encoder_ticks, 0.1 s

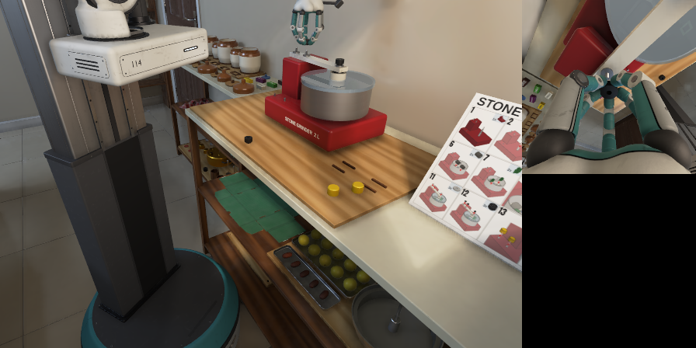R joints -68 43 76 0 62 -162, 302 597 1139, 0 -1 -100, -65 -76 1, 22, tips 0 -19 146, 17 -6 146, 11 16 146, -11 15 147, -18 -5 146. Torso joints 854. Base. Camera 755 -560 1347, -41 75 -53, 88 48 0
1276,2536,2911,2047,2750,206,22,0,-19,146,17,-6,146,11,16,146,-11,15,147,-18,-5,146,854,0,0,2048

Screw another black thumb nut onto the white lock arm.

1278,2549,2906,2050,2738,139,7,0,-3,138,-3,1,133,-3,-2,133,5,-3,133,3,-1,134,854,0,0,2048
